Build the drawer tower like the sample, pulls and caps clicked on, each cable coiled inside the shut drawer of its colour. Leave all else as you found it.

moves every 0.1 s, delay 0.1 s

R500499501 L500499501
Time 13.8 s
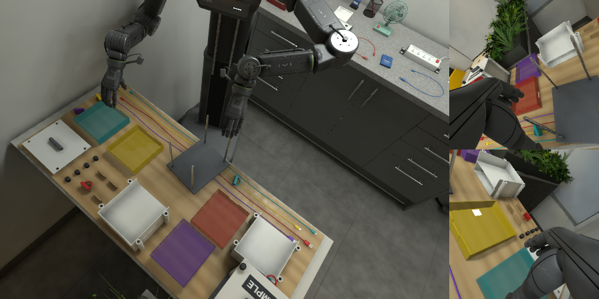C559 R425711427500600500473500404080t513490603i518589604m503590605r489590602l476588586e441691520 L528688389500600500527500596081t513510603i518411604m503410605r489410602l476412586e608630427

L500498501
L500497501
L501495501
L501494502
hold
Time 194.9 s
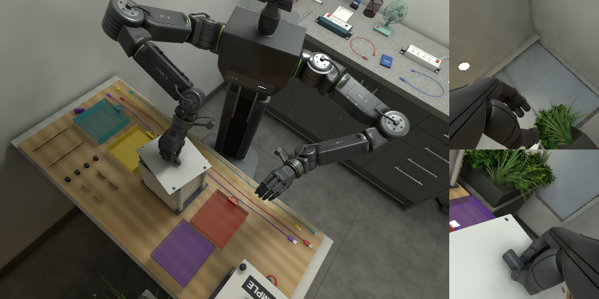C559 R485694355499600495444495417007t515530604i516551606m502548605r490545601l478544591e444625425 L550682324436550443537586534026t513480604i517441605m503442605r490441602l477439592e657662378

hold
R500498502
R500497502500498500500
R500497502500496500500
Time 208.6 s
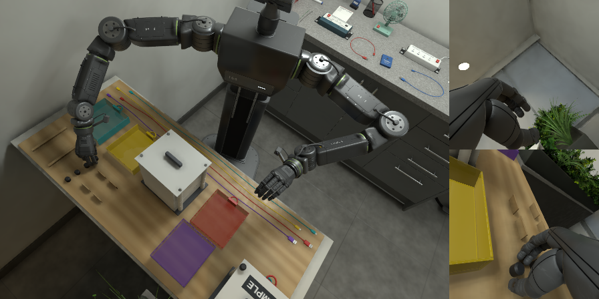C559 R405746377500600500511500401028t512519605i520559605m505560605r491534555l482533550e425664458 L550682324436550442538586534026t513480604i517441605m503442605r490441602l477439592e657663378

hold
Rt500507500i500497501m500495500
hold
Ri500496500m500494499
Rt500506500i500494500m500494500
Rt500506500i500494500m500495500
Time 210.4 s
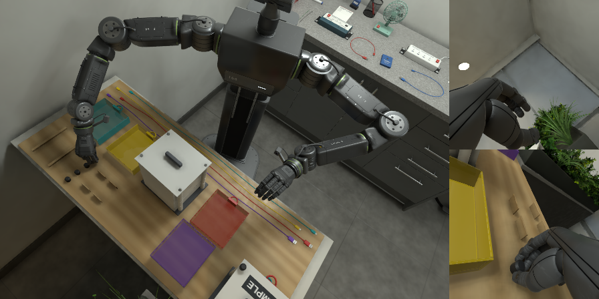C559 R404746377500600500511500401009t512530604i520553606m505549604r492533551l482533546e425664458 L550682324436550442538586534026t513480604i517441605m503442605r490441602l477439592e657663378

R501493501
R504485500500499500500r500501498l500501498
R508476498500497500500
R515465495500494500500
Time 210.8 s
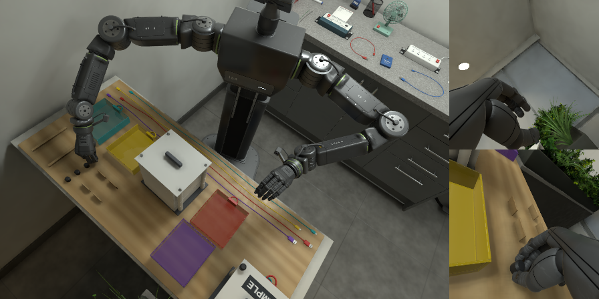C559 R405744377500600500512500401009t512530604i520553606m505549604r492533549l482534544e425663459 L550682324436550442538586534026t513480604i517441605m503442605r490441602l477439592e657663378

R524456492500490500500e499484506
R534449489500486500500e499483504
R542445486500482500500m500496499r500501499l500501500e501484500
R546444484500480500500e500486494
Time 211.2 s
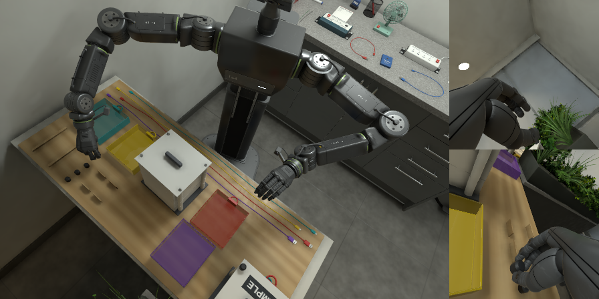C559 R412730374500600500522500402009t512530604i520553606m505549604r492534548l482534543e425658462 L550682324436550442538586534026t513480604i517441605m503442605r490441602l477439592e657662378

R548443483500480499500e501484490
R549443483500479499500
R550443483501479500500
R551447482501478500500
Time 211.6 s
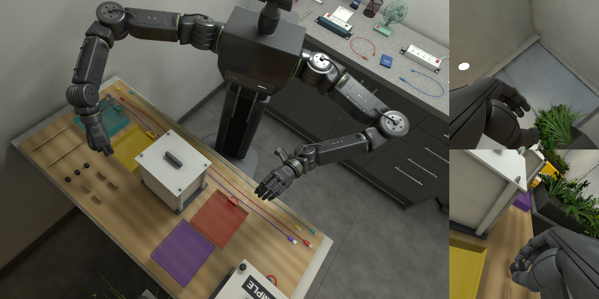C559 R428710368500600500545500411009t512530604i520553606m505549605r492535547l482535543e425653460 L550682324436550443538586534026t513480604i517441605m503442605r490441602l477439592e657662378

R554454481500477499500
R552465482500478499500
R548478484500480499500
R538490487500484499500e507492473
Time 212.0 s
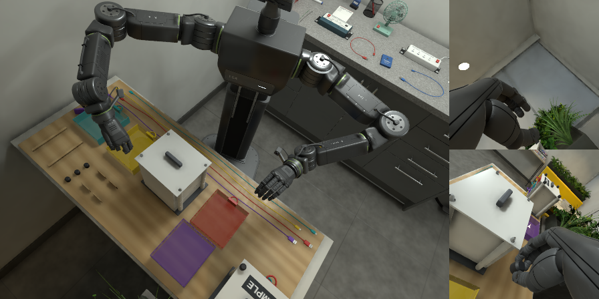C559 R446694362500600500567500426009t512530604i520553606m506549605r492535547l482535543e427648451 L550682324436550442538586534026t513480604i517441605m503442605r490441602l477439592e657662378

R526498492500489499500
R514501496500494500500
R506501500500497500500
hold
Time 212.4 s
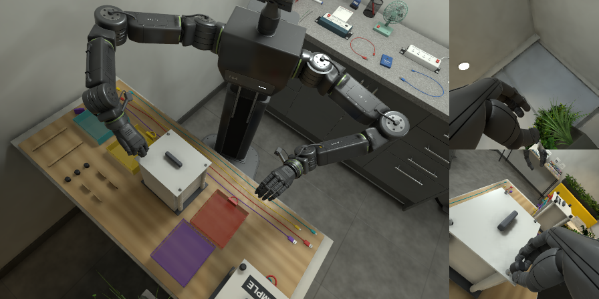C559 R457691358500600500578500437009t512530604i520553606m506549605r492535547l482535543e429645444 L550682324436550443538586534026t513480604i517441605m503442605r490441602l477439592e657662378

R501500501
hold
hold
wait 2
R500500502t503512496r500501500
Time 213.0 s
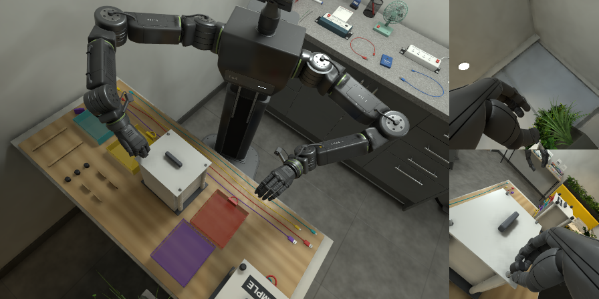C559 R458692358500600500579500438009t512530604i520553606m506549605r492535547l482535543e429646443 L550682324436550443538586534026t513480604i517441605m503442605r490441602l477439592e657662378

hold
hold
R500499501
hold
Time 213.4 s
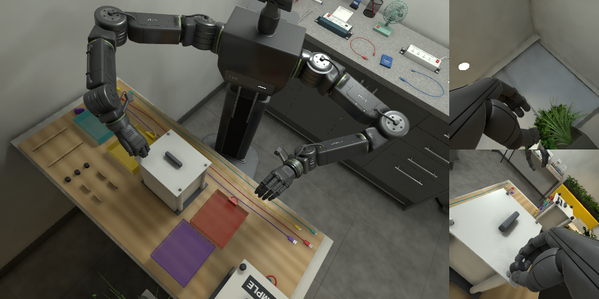C559 R458692358500600500579500438009t513529604i520553606m505549605r492536547l482535543e429646444 L550682324436550443538586534026t513480604i517441605m503442605r490441602l477439592e657662378

hold
R500500501
R499502501
R498504500
R498506500
R498508500
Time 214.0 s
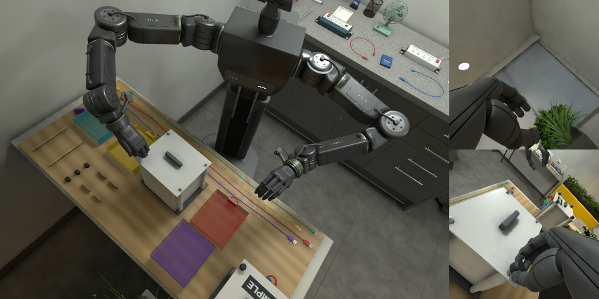C559 R457693358500600501579500438009t513529604i520553606m505549605r492536547l482535543e429646443 L550682324436550443538586534026t513480604i517441605m503442605r490441602l477439592e657662378

R499508501
R500507501
R500505501
R500503501
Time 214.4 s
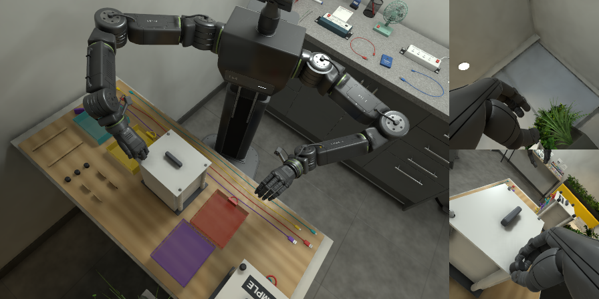C559 R456696357500600500579500438009t513530604i520553606m505549605r492536547l482535543e429647443 L550682324436550443538586534026t513480604i517441605m503442605r490441602l477439592e657662378

R500502501
hold
hold
Rt500512496i498490497
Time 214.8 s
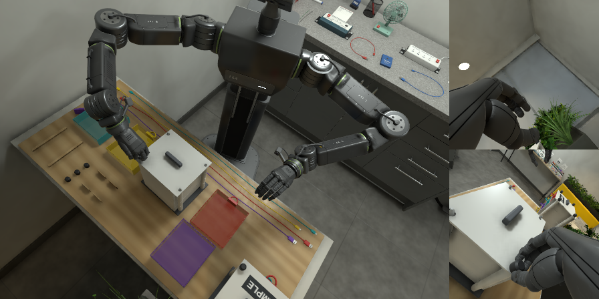C559 R457697357500600500579500438008t514530604i520553606m506549605r492536547l482535543e429648443 L550682324436550442538586534026t513480604i517441605m503442605r490441602l477439592e657662378

hold
hold
Rt500506498i499495498m500498499
Rt501500500i501500500m500499500
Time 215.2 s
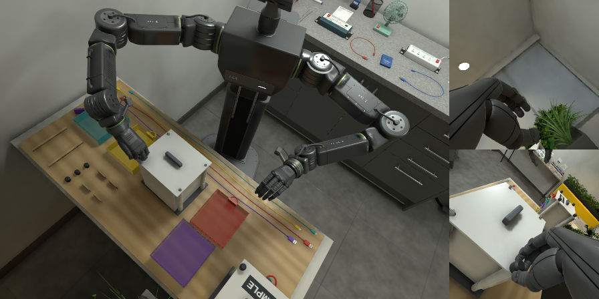C559 R457697357500600500579500438008t513530604i520553606m506549605r492536547l482535543e429648443 L550682324436550443538586534026t513480604i517441605m503442605r490441602l477439592e657662378

Rt500499500i500501500m500501500
Rt500499500i500502500m500502500
Rt500498500i499502500m500503500
Rt500497500i500502500m500503500
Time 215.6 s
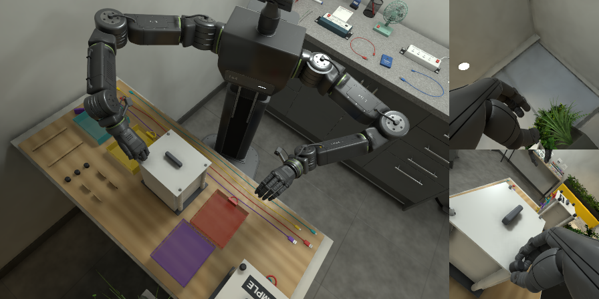C559 R456697357500600500579500438012t514528605i521556606m506550605r492536547l482535543e429648443 L550682324436550443538586534026t513480604i517441605m503442605r490441602l477439592e657662378

Rt499495500i500503500m500505500r500500501l500499502
Ri500501500r500498505
Ri500499500r500499504l501498504
Rl500500503
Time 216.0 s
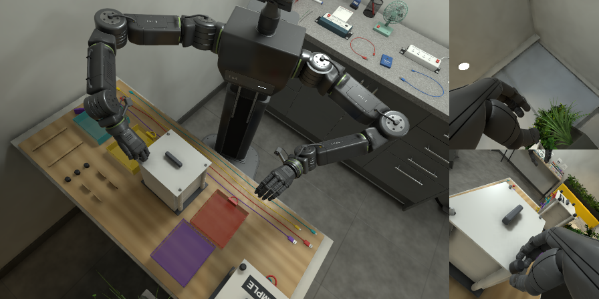C559 R456697357500600500579500438020t513523605i520558606m506555605r492535549l481534544e429648443 L550682324436550443538586534026t513480604i517441605m503442605r490441602l477439592e657662378

Rr500500502l500500503
Rl500500502
Rr500500502
Rr500500502
Rl500500501
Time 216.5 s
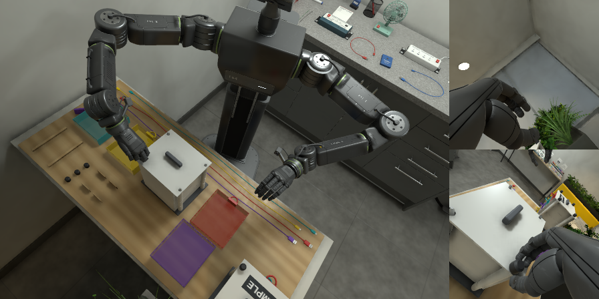C559 R456697357500600500579500438020t513523605i520556606m506556605r492534554l482534549e429648443 L550682324436550443538586534026t513480604i517441605m503442605r490441602l477439592e657662378

hold
R500497501t500496500i500503500m500504501r500499501
R500493501l501499501
R498488502500501500500m500503500
R494482503500503500500
R483482505500507500500
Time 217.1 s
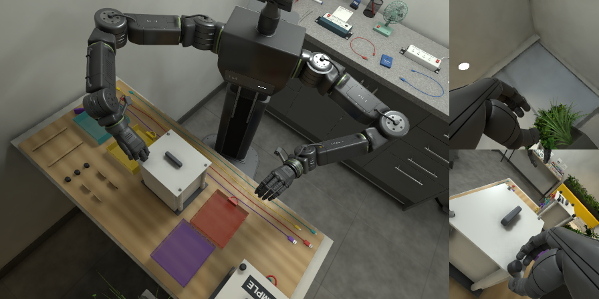C559 R456695357500600501578500438027t513519605i520559606m506559606r492534555l482533550e429647443 L550682324436550443538586534026t513480604i517441605m503442605r490441602l477439592e657662378

R470486507499512500500
R458498510499516500500e496499519
R448514512500520500500
R444529513500522500500
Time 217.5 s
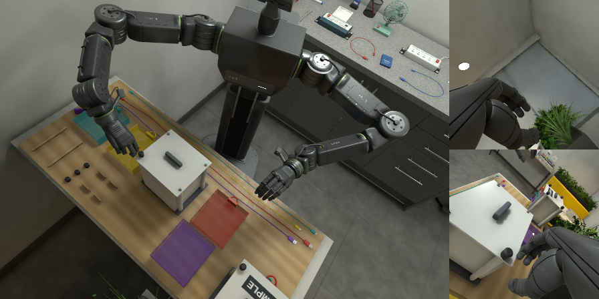C559 R447690359500600500570500429028t513519605i520559606m506559605r492533555l482533550e427646448 L550682324435550443538586534026t513480604i517441605m503442605r490441602l477439592e657662378

R445542513500522500500
R446548512500521501500
R447552512500521501500
R448552512500521501500
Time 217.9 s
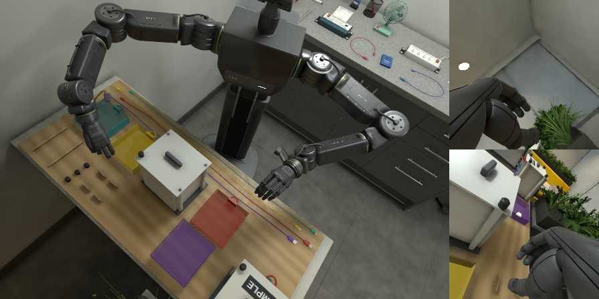C559 R427703363501600500549500413028t513519605i520559606m506559605r492533555l482533550e426651455 L550682324436550443538586534026t513480604i517441605m503442605r490441602l477439592e657662378

R448553512500521501500
R451550512500519501500e500513493
R456544511500517501500
R466534508500514501500
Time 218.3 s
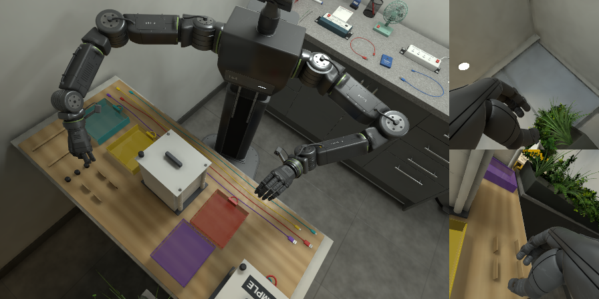C559 R408722367501600500526500403028t513519605i520559606m506559605r492533555l482533550e425657455 L550682324436550442538586534026t513480604i517441605m503442605r490441602l477439592e657662378

R477524506500510501500
R488514503499506501500
hold
hold
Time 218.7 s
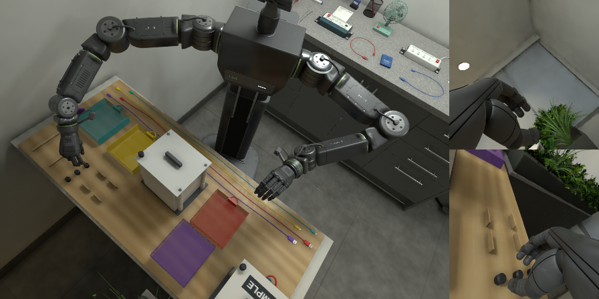C559 R398732369501600500512500401028t513519605i520559606m506559605r492533555l482533550e426661452 L550682324436550443538586534026t513480604i517441605m503442605r490441602l477439592e657662378

hold
R501499501
hold
R501501501
R501505501
R501511501
